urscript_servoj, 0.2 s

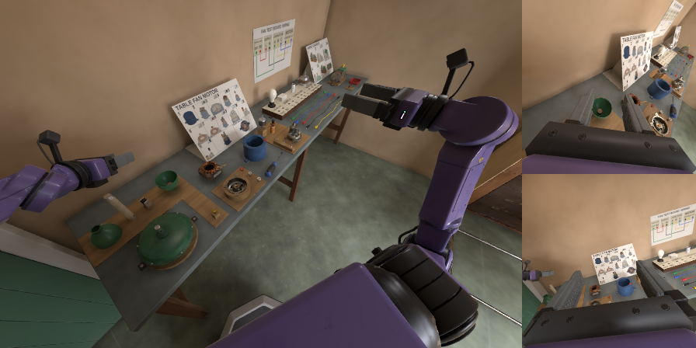R joints -3 47 -117 133 68 85 -27, 406 -415 1244, 93 35 -7, 35 -93 -7, 94. L joints 136 53 39 109 58 18 57, 647 199 1068, 80 -40 -46, -40 -91 11, 50. Torso joints 718. Base. Camera 121 -32 1432, 60 -27 -75, -41 -91 0
servoj([-0.0547, 0.8129, -2.0432, 2.3163, 1.1868, 1.4906, -0.4683]) # right
rq_move(0) # right
servoj([2.3797, 0.9312, 0.6769, 1.8944, 1.0073, 0.3090, 0.9962]) # left
rq_move(120) # left
set_torso([0.718])
set_base([0.000, 0.000, 0.0000])

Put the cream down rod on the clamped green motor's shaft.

servoj([2.4288, 0.9035, 0.6328, 1.9074, 1.0184, 0.4951, 1.0151]) # left
